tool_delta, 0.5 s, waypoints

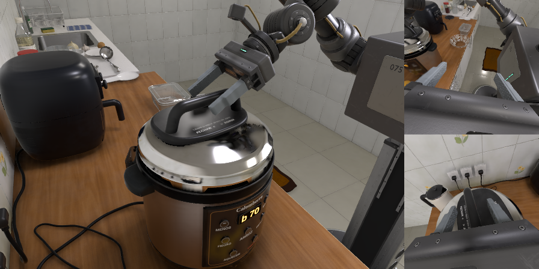R 9 221 476, -74 53 -41, -49 -1 87, 69. L 524 164 491, -54 51 67, 82 15 54, 110. Camera 585, 1 53 85, 100 -2 0

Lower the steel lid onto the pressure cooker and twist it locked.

R544502438500500500500 L500501500
